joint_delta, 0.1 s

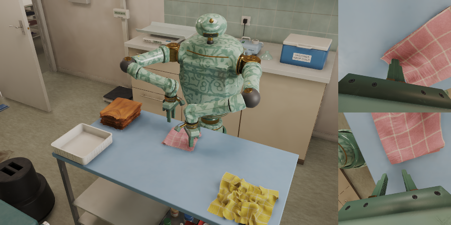R joints 98 33 -106 127 -127 92 -22, 355 -105 72, 0 0 -100, 100 1 0, 40. L joints 94 22 -108 96 -120 84 7, 465 77 21, -1 0 -100, -70 -72 1, 0. Torso joints 300. Base. Camera 1613 611 1001, -74 -43 -52, -49 87 -2

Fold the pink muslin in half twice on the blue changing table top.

L498499499498499498500501
